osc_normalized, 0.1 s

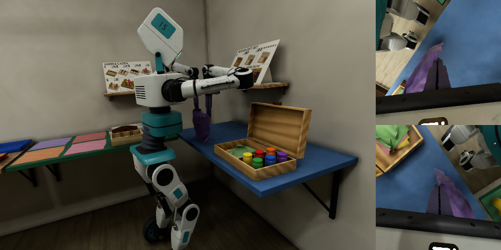R 321 -110 1017, 0 8 -100, -57 82 7, 2. L 347 65 1017, -1 -8 -100, 79 62 -6, 2. Base. Camera -398 -1081 1234, 49 84 -23, 85 -51 -8

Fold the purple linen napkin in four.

[0.041, -0.008, -0.055, 0.000, 0.000, 0.000, 1.00, 0.039, -0.009, -0.058, 0.000, 0.000, 0.000, 1.00, 0.000, 0.000, 0.000]
